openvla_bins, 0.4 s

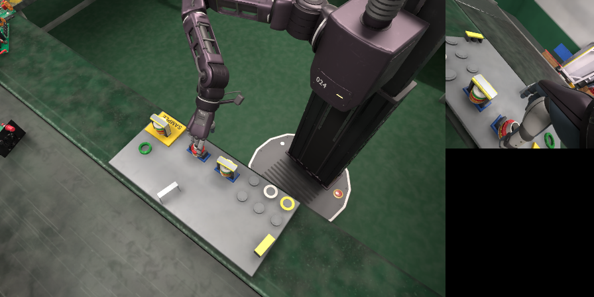R -51 -18 871, 1 48 88, -42 80 -43, 53, tips 13 -6 103, 12 83 105, 5 36 62, -8 34 55, -18 33 50. Base. Camera 1617, 0 -48 -87

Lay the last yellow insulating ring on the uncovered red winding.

174 155 116 118 143 104 101 128 134 124 129 120 123 128 128 128 128 128 128 128 128 128 128 128 128
